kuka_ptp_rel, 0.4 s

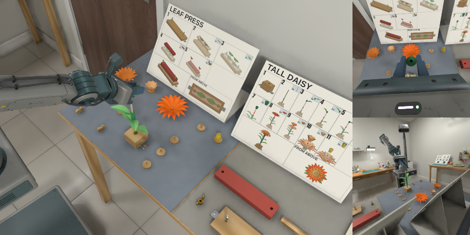R joints 101 34 82 124 -9 7 145, 543 -192 1072, 78 13 -61, 17 -99 1, 24. Torso joints 509. Camera 174 -798 1793, 41 47 -78, 76 -65 0

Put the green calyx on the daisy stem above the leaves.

PTP_REL {A1 5.35, A2 -1.27, A3 5.15, A4 2.61, A5 2.21, A6 0.40, A7 -0.95}
GRIP(14.1)
